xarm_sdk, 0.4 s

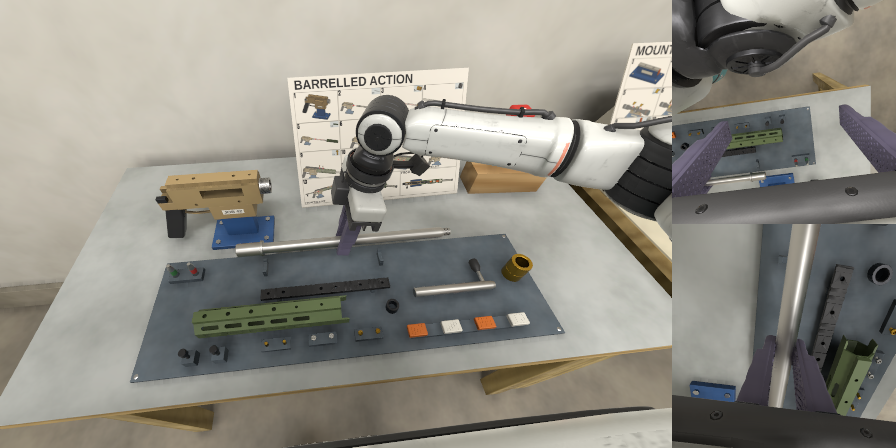R 467 -54 887, -1 19 -98, -100 -1 1, 20. L 167 256 1209, 0 0 -100, 0 100 0, 128. Base. Head -6 51. Camera 146 -8 1346, 63 -7 -78, -10 -99 0
right.set_servo_cartesian([466.6, -54.4, 886.9, 179.3, 10.9, -89.8])
right.set_gripper_position(136)
left.set_servo_cartesian([166.6, 256.4, 1209.5, -179.9, 0.1, -179.9])
left.set_gripper_position(850)
base.move(0.0, 0.0, 0.0)
head.move(-5.9, 50.9)

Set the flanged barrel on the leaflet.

right.set_servo_cartesian([516.5, -133.3, 926.6, 177.7, 10.9, -90.5])
right.set_gripper_position(0)
left.set_servo_cartesian([166.0, 256.0, 1209.3, -180.0, 0.1, -179.9])
